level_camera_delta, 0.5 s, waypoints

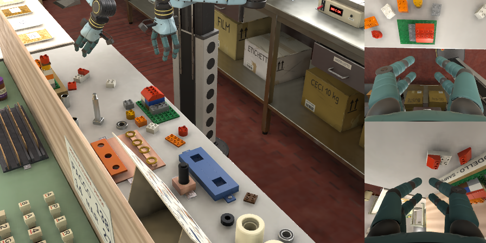R -403 787 1640, -50 85 20, -37 0 -93, 12, tips 19 -14 131, 19 15 131, -19 14 131, -19 -15 131. L -71 704 1431, 0 100 0, -50 0 87, 40, tips 19 28 131, 19 -28 131, -19 -28 131, -19 28 131. Base. Camera 899, -1 57 82, 100 2 0

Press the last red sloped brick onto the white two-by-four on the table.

R476528421504448528500t500500500i500500500m500500500r500501500 L500500499500500500499i500500500m500500500r500500499 B500500500
